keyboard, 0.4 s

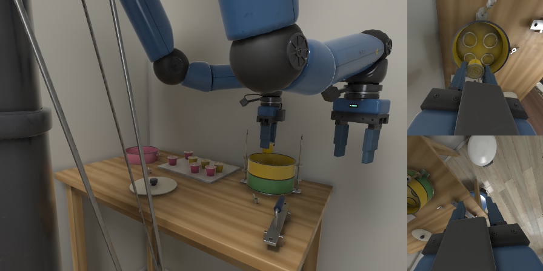R 335 136 524, 0 100 0, 51 0 -86, 50. L 215 171 785, 0 100 0, -58 0 -81, 39. Base. Camera 317, 0 19 98, 100 -2 0

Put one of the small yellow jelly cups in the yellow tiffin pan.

L> d19 f13 s45 e28 x2
